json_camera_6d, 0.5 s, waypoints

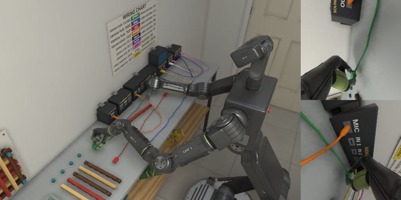R 30 -82 1770, 44 24 86, -77 -39 50, 6, tips 15 32 124, 15 62 126, 6 44 64, -10 40 58, -21 40 52. L -295 249 1358, -51 85 12, 64 47 -60, 6, tips 15 -32 124, 15 -62 126, 7 -44 65, -9 -41 57, -21 -41 52. Base. Camera 1911, -1 -78 -62
{"right": {"position": [0.030, -0.082, 1.770], "rotation": [-0.452, 0.892, -0.014, -0.774, -0.385, 0.502], "gripper": 0.006, "thumb": [0.015, 0.032, 0.124], "index": [0.015, 0.062, 0.126], "middle": [0.006, 0.044, 0.064], "ring": [-0.010, 0.040, 0.058], "little": [-0.021, 0.040, 0.052]}, "left": {"position": [-0.295, 0.249, 1.358], "rotation": [0.569, 0.229, 0.790, 0.645, 0.473, -0.601], "gripper": 0.006, "thumb": [0.015, -0.032, 0.124], "index": [0.015, -0.062, 0.126], "middle": [0.007, -0.044, 0.065], "ring": [-0.009, -0.041, 0.057], "little": [-0.021, -0.041, 0.052]}, "base": [0.000, 0.000, 0.000]}

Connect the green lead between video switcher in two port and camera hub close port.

{"right": {"position": [0.054, -0.120, 1.700], "rotation": [-0.452, 0.892, -0.012, -0.773, -0.385, 0.504], "gripper": 0.000, "thumb": [0.017, 0.051, 0.118], "index": [0.018, 0.044, 0.119], "middle": [0.006, 0.045, 0.063], "ring": [-0.010, 0.042, 0.056], "little": [-0.022, 0.042, 0.051]}, "left": {"position": [-0.260, 0.211, 1.288], "rotation": [0.569, 0.228, 0.790, 0.646, 0.471, -0.601], "gripper": 0.000, "thumb": [0.017, -0.054, 0.116], "index": [0.019, -0.040, 0.117], "middle": [0.007, -0.045, 0.063], "ring": [-0.011, -0.043, 0.056], "little": [-0.021, -0.042, 0.051]}, "base": [0.000, 0.000, 0.000]}
